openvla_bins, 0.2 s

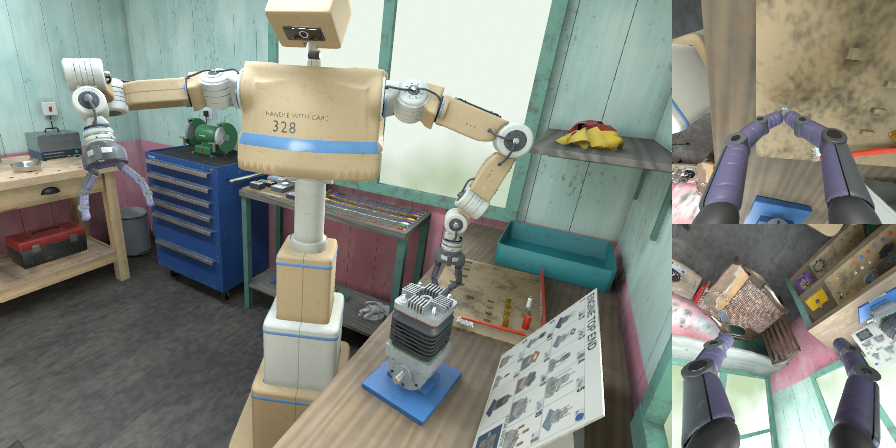R -491 -38 871, 25 97 1, 95 -25 18, 120, tips 0 -68 146, 0 68 147. L 344 211 1232, -5 93 36, 95 15 -26, 0, tips 0 8 147, 0 -8 147. Base. Camera 1519, 6 -93 -36

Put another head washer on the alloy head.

128 128 128 128 128 128 242 128 128 128 128 128 128 123 118 108 128 125 127 0 128 128 128 128 128 128 128 128 128
